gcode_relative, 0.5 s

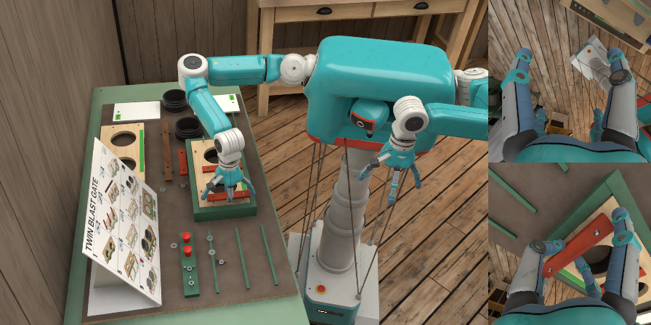R 362 -417 91, 0 -1 -100, -94 -35 0, 22, tips 0 -17 123, 78 0 121, 0 18 123, -77 0 121. L 419 27 295, 0 0 -100, 0 -100 0, 126, tips 0 73 123, 73 0 123, 0 -73 123, -73 0 123. Base. Camera 1358 -202 1135, -74 -12 -67, -19 98 2

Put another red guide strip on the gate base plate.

T1 G91 G1 X-0.3 Y0.1 Z-12.2 A0.0 B0.0 C0.0 S7.3
